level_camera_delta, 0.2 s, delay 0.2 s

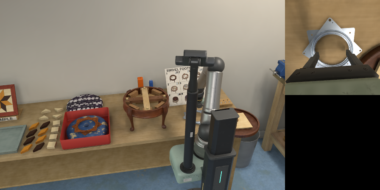R 353 1190 1598, 0 100 0, 98 0 18, 88. Base. Camera 1224, -2 53 85, 100 5 0

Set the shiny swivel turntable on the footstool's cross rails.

R497519497 B500500500
